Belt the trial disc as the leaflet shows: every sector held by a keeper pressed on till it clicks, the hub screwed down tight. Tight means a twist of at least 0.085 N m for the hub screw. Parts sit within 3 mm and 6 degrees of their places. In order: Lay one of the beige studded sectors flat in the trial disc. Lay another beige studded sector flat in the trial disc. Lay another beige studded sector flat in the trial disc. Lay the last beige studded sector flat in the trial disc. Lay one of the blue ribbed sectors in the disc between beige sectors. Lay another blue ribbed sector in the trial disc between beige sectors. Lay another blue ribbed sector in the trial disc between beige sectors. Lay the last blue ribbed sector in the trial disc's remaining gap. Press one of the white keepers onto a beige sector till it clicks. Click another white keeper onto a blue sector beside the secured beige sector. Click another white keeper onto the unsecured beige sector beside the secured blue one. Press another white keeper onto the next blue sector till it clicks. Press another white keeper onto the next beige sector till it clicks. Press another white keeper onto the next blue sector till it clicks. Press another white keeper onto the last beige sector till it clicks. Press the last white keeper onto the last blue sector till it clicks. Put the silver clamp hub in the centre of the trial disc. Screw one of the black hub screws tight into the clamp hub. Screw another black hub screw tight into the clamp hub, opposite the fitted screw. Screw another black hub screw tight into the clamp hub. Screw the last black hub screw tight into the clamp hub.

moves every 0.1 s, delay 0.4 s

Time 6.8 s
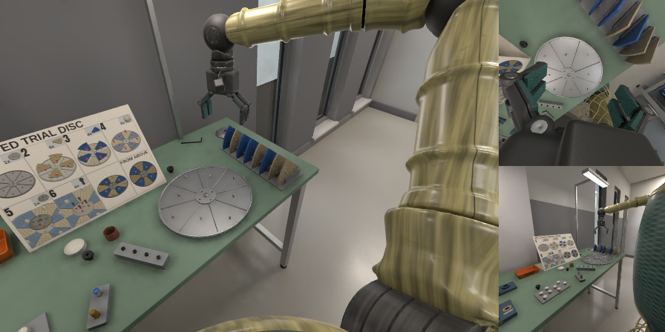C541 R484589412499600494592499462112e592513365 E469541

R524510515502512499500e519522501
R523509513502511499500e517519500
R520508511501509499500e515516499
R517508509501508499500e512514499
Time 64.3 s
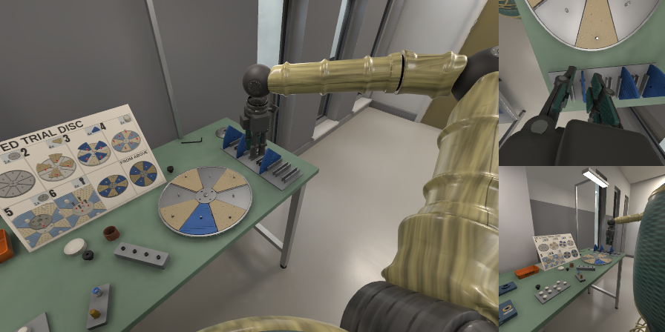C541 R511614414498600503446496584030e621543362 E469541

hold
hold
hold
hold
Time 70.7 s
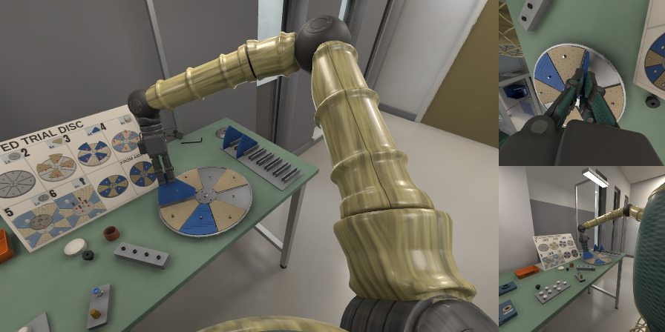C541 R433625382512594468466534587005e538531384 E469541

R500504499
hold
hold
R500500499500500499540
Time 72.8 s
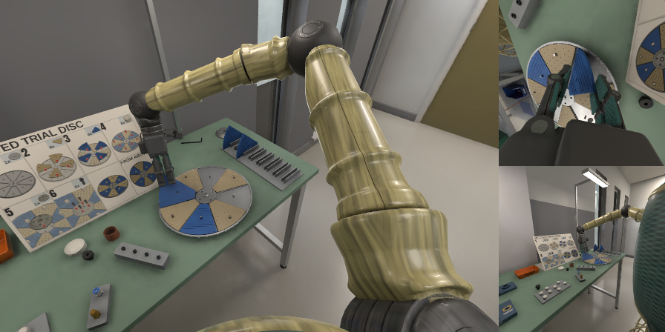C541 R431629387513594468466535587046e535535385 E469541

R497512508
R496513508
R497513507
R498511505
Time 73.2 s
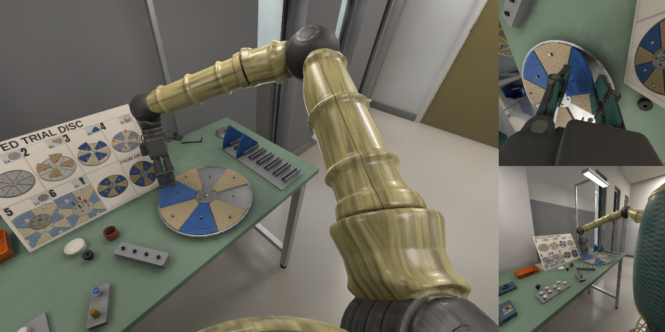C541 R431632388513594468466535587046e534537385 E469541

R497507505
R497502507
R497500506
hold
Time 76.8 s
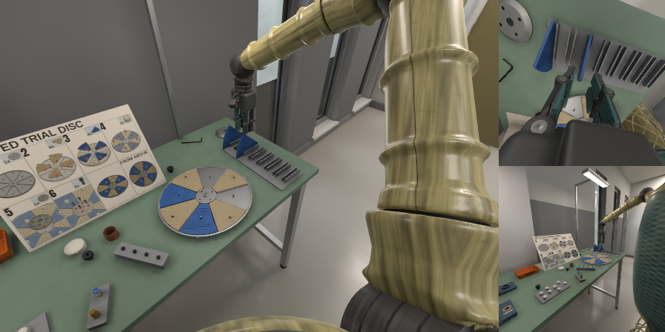C541 R494616445500600500569500428030e566503366 E469541

R499506500
R498513499
R498522499
R499526500
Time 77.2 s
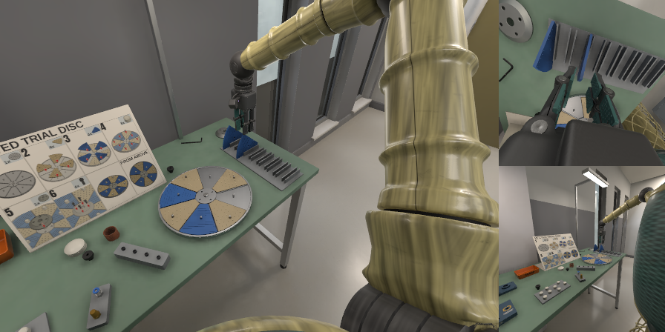C541 R494616445500600500569500428030e566503367 E469541

R500523499e498511507
R499515499
R499507499
hold
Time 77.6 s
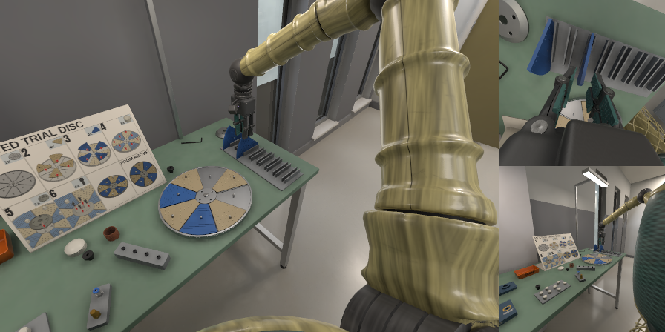C541 R494625445500600500569500428030e564506369 E469541

hold
hold
hold
R500500499
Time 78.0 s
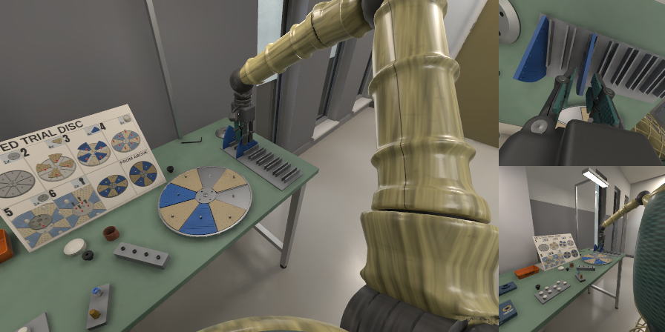C541 R494629445500600500569500428030e564508370 E469541

hold
hold
hold
R499500499500500500470
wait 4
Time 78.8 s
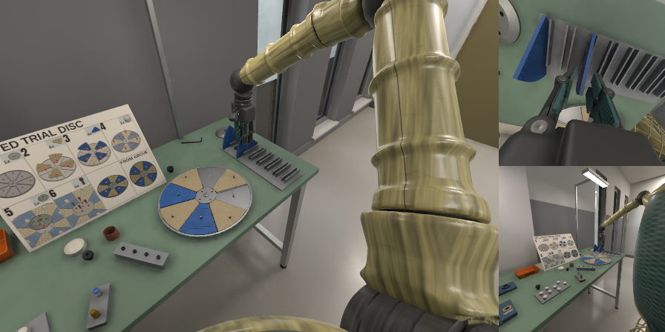C541 R494629445500600500569500428030e564508370 E469541

hold
R500495500
R500487500
R499475498500499500500
R499465496500497500500e508487490
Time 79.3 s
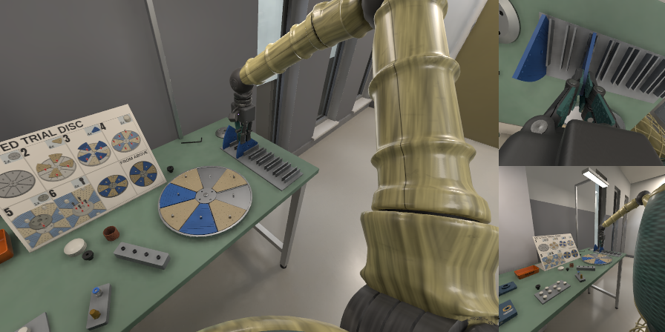C541 R494629445500600500569500428005e564508370 E469541

R499467491500489499500e511488490
R500481482499477496500e511493493
R499494475499468495500
R498499472499463495500
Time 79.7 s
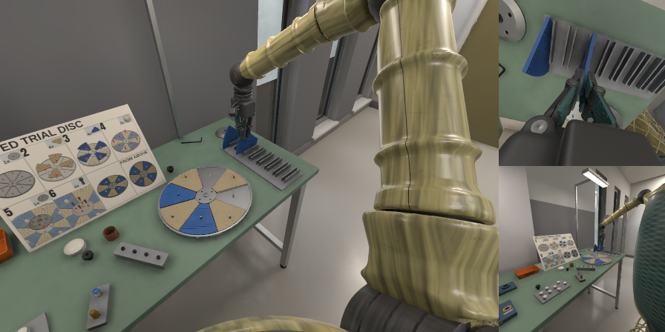C541 R494618444500600501572501431005e566504367 E469541

R499500470499462494500e510497495
R499500468499461494500e511499496
R499501469498462495500e510499496
R499501470498462495500e510498496
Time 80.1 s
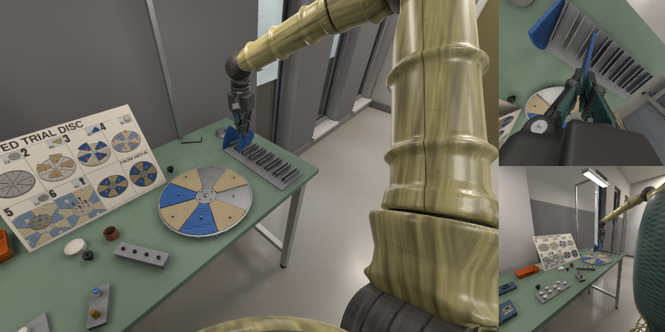C541 R493615435505600501594495465005e570501364 E469541

R498501470499462495500e510498496
R498501470500461495500e511497495
R498501470502461496500e514497493
R498500470503462497500e518497491
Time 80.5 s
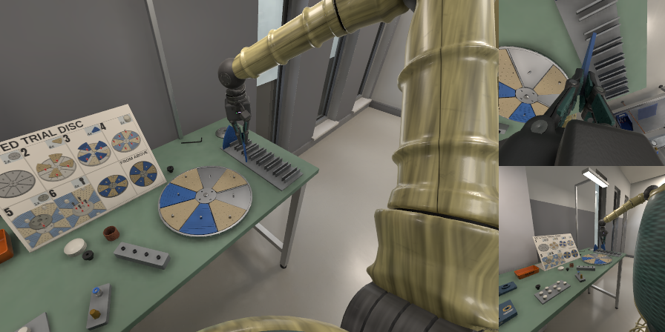C541 R493615422512599505597487522005e575500362 E469541

R499501469504462498500e520499491
R498500470504462498500e522500491
R498501470504461498500e524502492
R498501470504461499500e526504492
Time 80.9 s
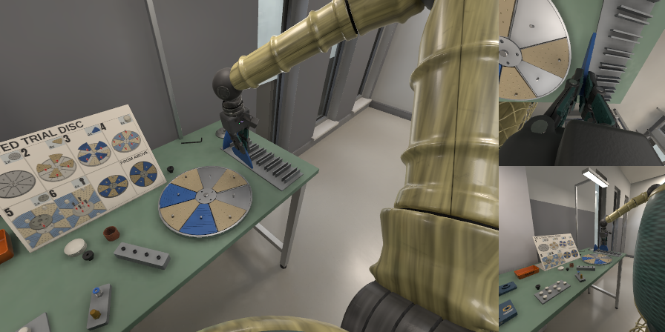C541 R493616409512598516568480570005e581499359 E469541

R498501470505462499500e527506492
R498501470505463499500e527508492
R498506474504467499500e522510496
R498513480503475499500e515511501
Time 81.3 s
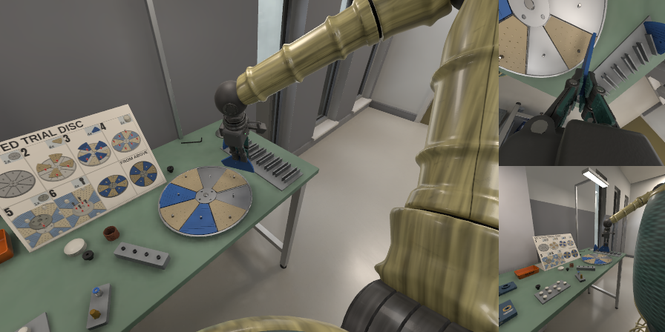C541 R492617395500596528511472595005e591499356 E469541

R499518487501484499500
R499519494500492500500
R499513498
hold
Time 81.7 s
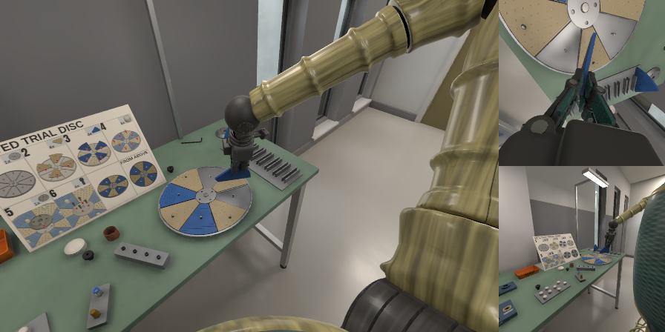C541 R491619386490594532472466590005e599503354 E469541

hold
hold
hold
hold
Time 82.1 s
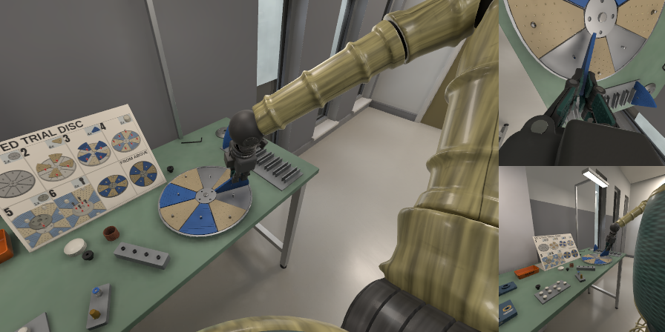C541 R491625384487594531466466588005e599505356 E469541

R500499501
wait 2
R499500499501500500500
hold
R499500500
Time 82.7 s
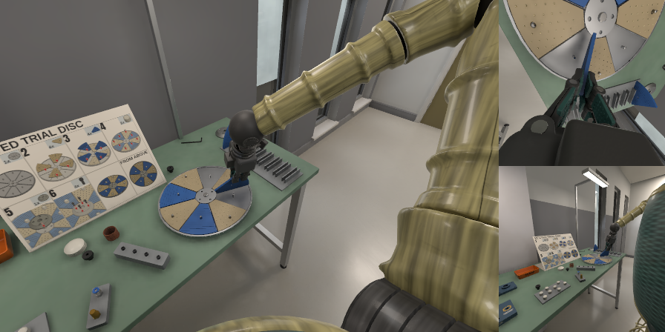C541 R491625385487594531466466588005e599505356 E469541

R500503501
R499506501500499500500
R499508501
R499507501
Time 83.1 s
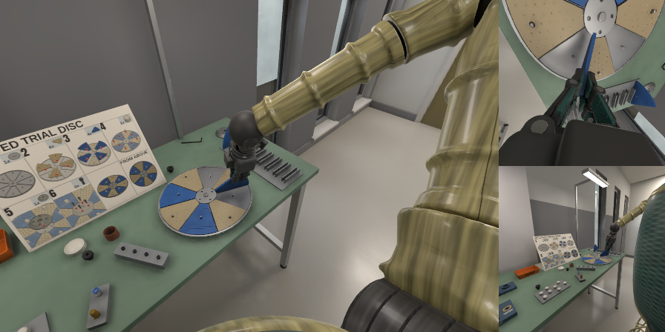C541 R491625385487594532466465587005e598505356 E469541

hold
hold
hold
hold
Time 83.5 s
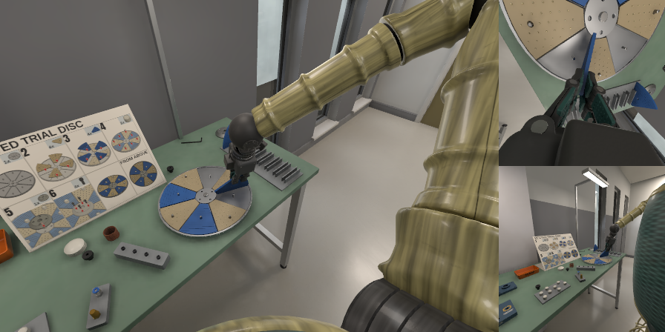C541 R491628385487594532465466587005e597506358 E469541

R500500500500500500540
hold
hold
hold
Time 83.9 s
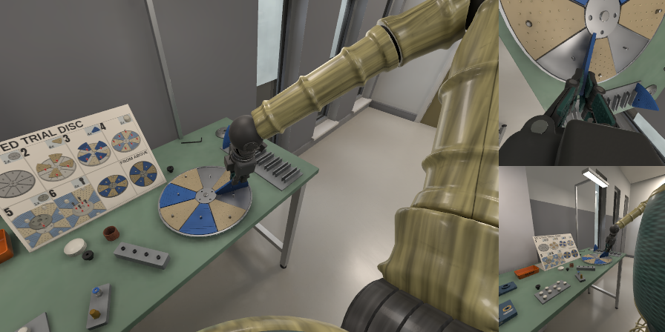C541 R491628385487594532465466587005e597506358 E469541

R500499499
R501498496
R503497492e507502498
R504497490
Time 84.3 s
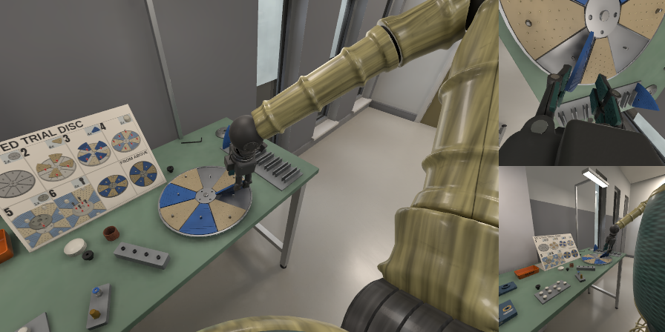C541 R491628385487594532465466587046e597506358 E469541

R504498490
R503502491
R502505493
R501506495
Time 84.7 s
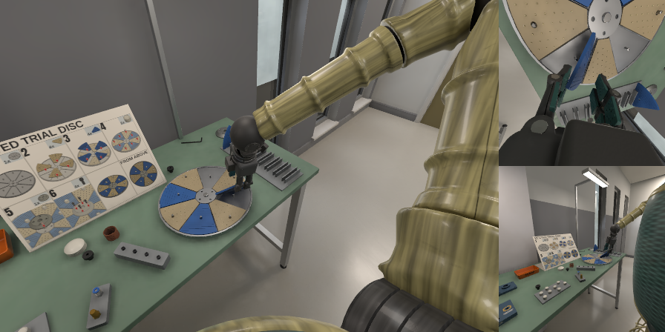C541 R492628383487594532465465587046e599507357 E469541

R500506497
R500507498
R501507497
R502509494
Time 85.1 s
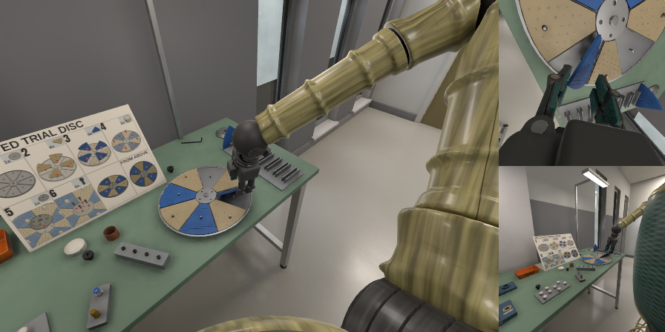C541 R493629380487594532465465587046e600507357 E469541

R503511492
R503513492
R502513492e500510507
R502512492e500510507
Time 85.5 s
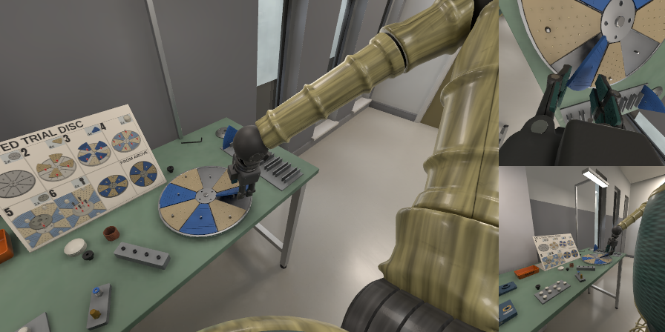C541 R494633378487594532465466587046e599508359 E469541

R502509493e500506504
R502505493
R502501493
R501499495
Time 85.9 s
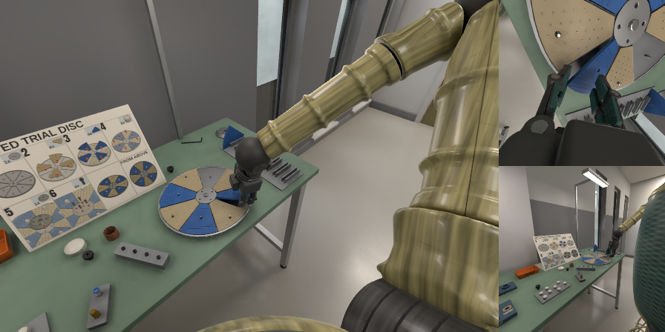C541 R495638375487594532465466587046e598512361 E469541

hold
hold
R500500500
R500498500500500500484
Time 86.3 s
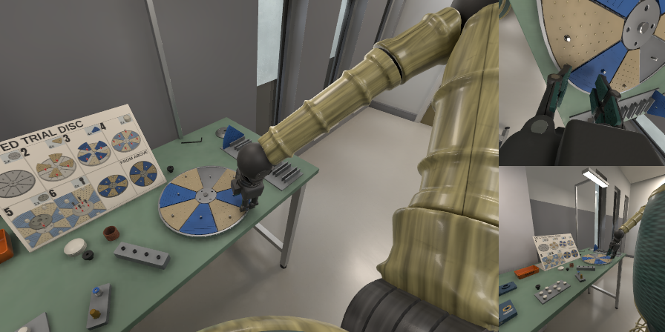C541 R496639372487594532465465587046e598512361 E469541

R500491501
R499484505
R495481521498498499500e503490492
R491482538496495498500e498492496
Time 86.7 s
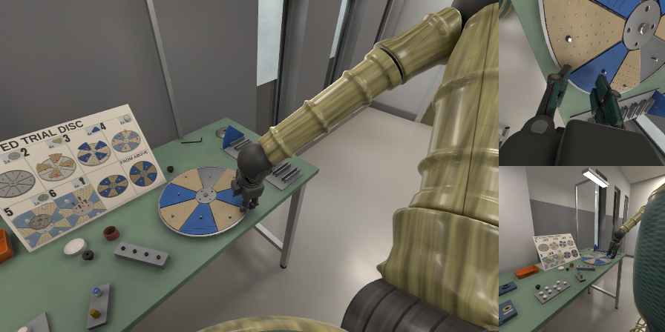C541 R496639372487594532465465587045e599512361 E469541

R489483554494493497500e493495500
R488483559494493496500e490500506
R487481561494492496500e488505510
R487481561495492497500e485508513
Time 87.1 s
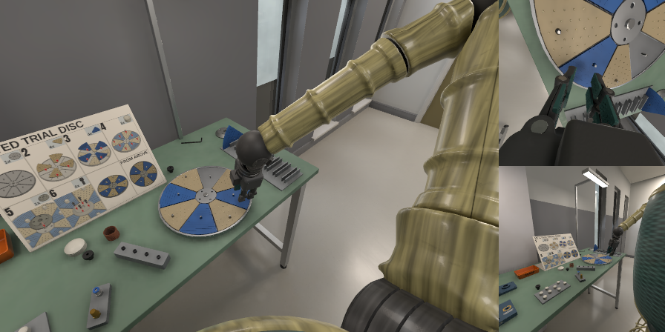C541 R494632381487595529462468587030e600508359 E469541

R488481561495492497500e483510515
R488481561495492496500e478511517
R487482561495492496500e473512519
R487483561495493497500e469513520
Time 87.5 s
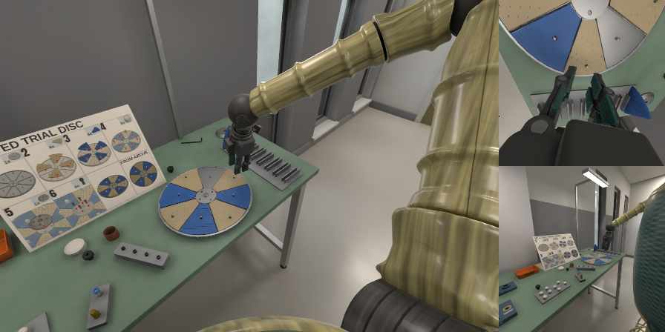C541 R489624407490598518450479584030e594510362 E469541

R487485562495493497500e464514521
R488489561496492496500e458516521
R488494556497493496500e457518520
R490498548498494496500
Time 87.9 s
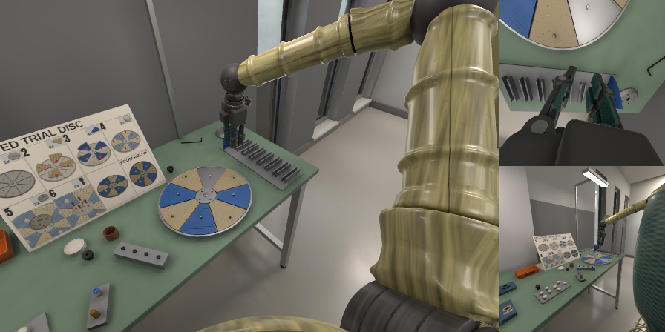C541 R483616437494600507439491579030e583515370 E469541

R493504531499496497500
R497510514
R500508504
R500502501501500500500
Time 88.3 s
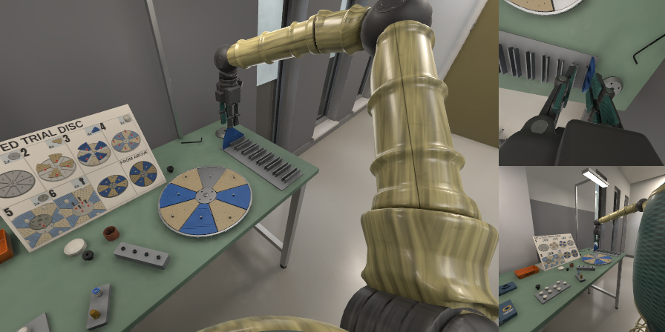C541 R479613457499600501432499573030e565523378 E469541

hold
hold
R500500499
hold
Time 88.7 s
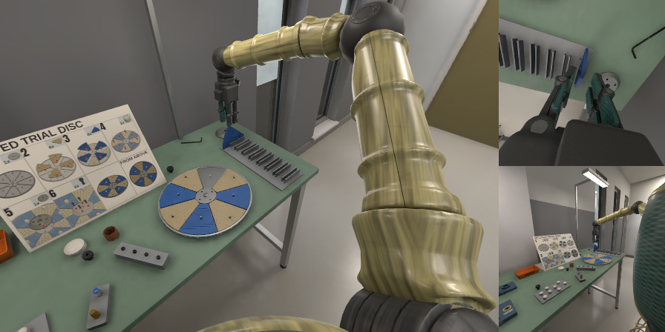C541 R478616461500600500431500572030e561526380 E469541

hold
R500500498
hold
hold
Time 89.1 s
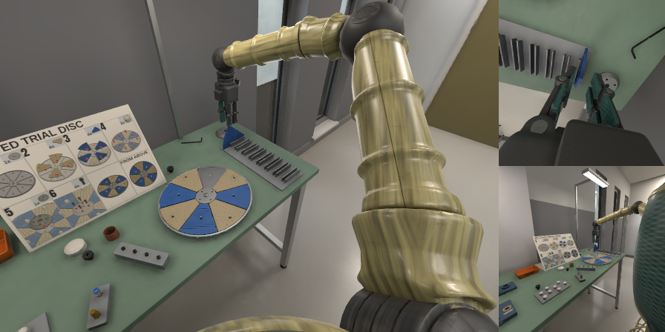C541 R478616461500600500431500572030e561526380 E469541

hold
R500506500
R500513500
R500521499
R500525499
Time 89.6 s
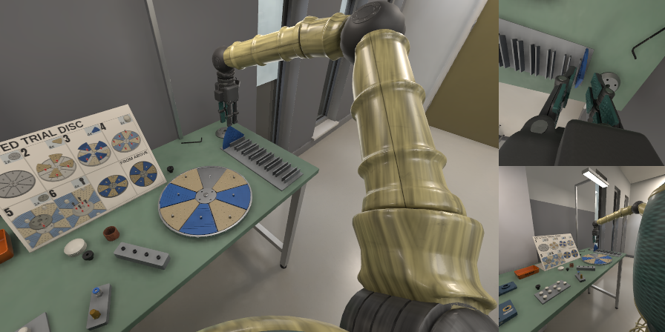C541 R478616461500600500431500572030e561525380 E469541

R500522499
R500515500e501509503
R500507499
hold
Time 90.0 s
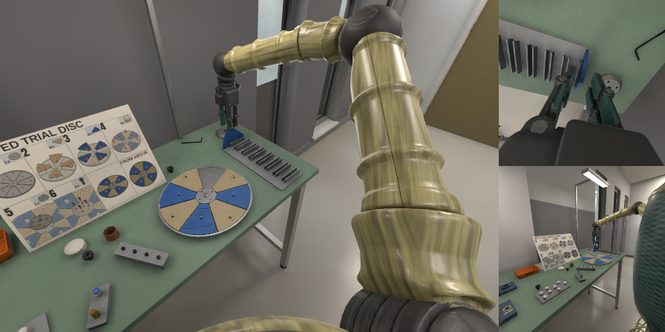C541 R478623461500600500431500572030e560528382 E469541

hold
hold
hold
R499500500
